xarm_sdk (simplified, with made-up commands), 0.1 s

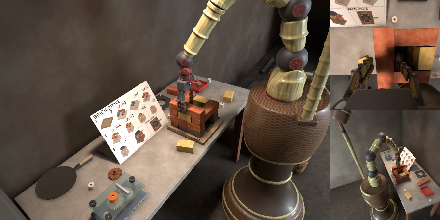R 516 35 194, 0 0 -100, -44 -90 0, 78. Base. Camera 356 1072 949, 21 -78 -59, -98 -20 -9
arm.set_servo_cartesian([516.1, 34.9, 194.0, 180.0, 0.2, -26.2])
arm.set_gripper_position(504)
base.move(0.0, 0.0, 0.0)

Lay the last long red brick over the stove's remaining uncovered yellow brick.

arm.set_servo_cartesian([516.2, 35.5, 196.5, 180.0, 0.2, -26.2])
base.move(0.1, 0.0, 0.0)
